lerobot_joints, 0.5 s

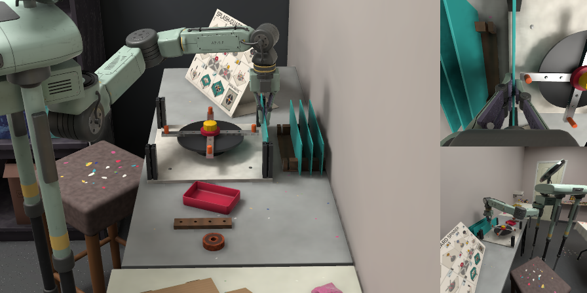R joints -42 101 82 89 -101 -97 71, 773 -39 104, 0 -1 -100, -87 50 -1, 3. Torso joints 618. Base. Camera -167 -1439 908, 43 77 -47, 87 -50 -2
{"j1.pos": -41.7, "j2.pos": 100.5, "j3.pos": 82.3, "j4.pos": 89.5, "j5.pos": -100.6, "j6.pos": -97.2, "j7.pos": 70.7, "grip.pos": 3, "t1.pos": 617.9, "forward.pos": 0.0, "left.pos": 0.0, "turn_left.pos": 0.0}

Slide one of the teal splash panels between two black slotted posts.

{"j1.pos": -41.8, "j2.pos": 98.0, "j3.pos": 84.2, "j4.pos": 90.8, "j5.pos": -98.2, "j6.pos": -95.3, "j7.pos": 70.2, "grip.pos": 0, "t1.pos": 618.2, "forward.pos": -0.2, "left.pos": 0.1, "turn_left.pos": 0.0}
